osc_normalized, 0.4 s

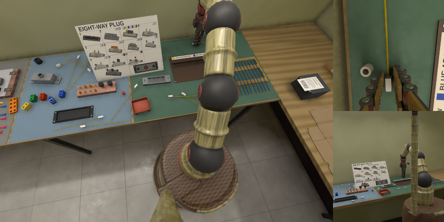R 684 -425 23, 5 -2 -100, -97 25 -5, 18. Base. Camera 32 157 737, 37 -20 -91, -47 -88 0

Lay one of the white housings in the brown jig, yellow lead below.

[0.000, 0.000, 0.000, 0.000, 0.000, 0.000, 0.87, 0.000, 0.000, 0.000]
